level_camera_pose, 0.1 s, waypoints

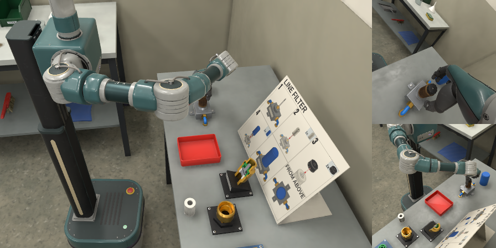R 84 851 1044, 0 100 0, -44 0 90, 61, tips 15 9 124, 23 85 126, 6 85 125, -10 40 66, -21 39 59. Base. Camera 968, 1 70 71, 100 -1 0
R521713511500600500456500590061t500500500i500500500m500500500r500500500l500500500 B500500500

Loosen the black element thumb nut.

Rt500500501i501500500m501500500r500501499l500500499
